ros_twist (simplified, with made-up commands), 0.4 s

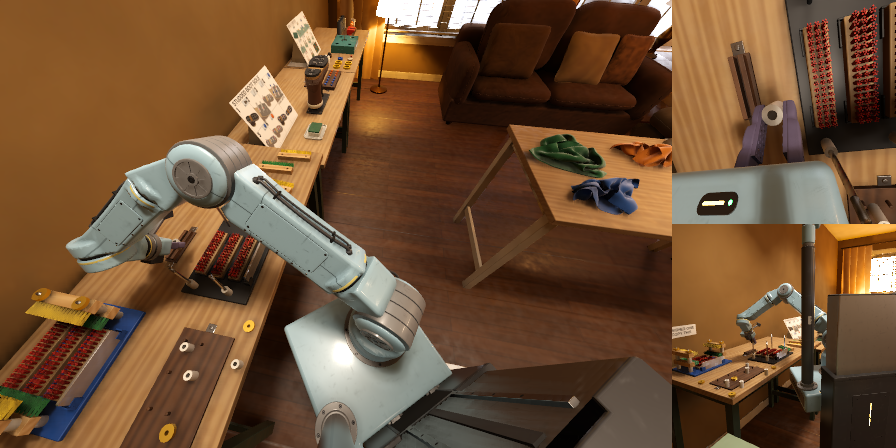R 513 395 903, 43 -34 -84, -63 -78 -1, 18. Camera 5 150 1465, 52 -28 -81, -47 -88 0

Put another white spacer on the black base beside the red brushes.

twist: {linear: {x: 0.085, y: -0.203, z: 0.127}, angular: {x: 0.00, y: 0.00, z: 0.00}}
gripper: {position: 0.000}
